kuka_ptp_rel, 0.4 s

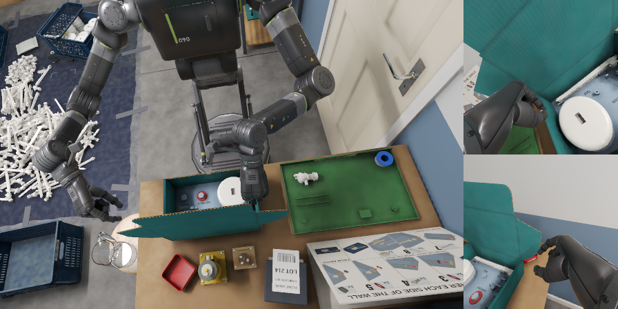R joints 34 42 -10 90 71 -63 16, 569 -283 1060, 15 59 -79, 98 3 20, 5, tips 15 38 124, 21 80 126, 5 36 72, -9 33 67, -20 34 62. L joints 55 25 -54 95 29 -82 47, 564 98 986, 5 0 -100, -100 7 -5, 0, tips 15 -38 124, 17 -52 126, 6 -44 68, -10 -41 60, -22 -40 55. Torso joints 373. Base. Camera 790 110 1776, -43 -6 -90, 10 99 -11

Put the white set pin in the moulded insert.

R: PTP_REL {A1 -0.05, A2 0.03, A3 0.00, A4 0.19, A5 -0.07, A6 -0.01, A7 0.14}
L: PTP_REL {A1 0.97, A2 -11.33, A3 -3.90, A4 -10.62, A5 -3.29, A6 5.46, A7 -2.46}
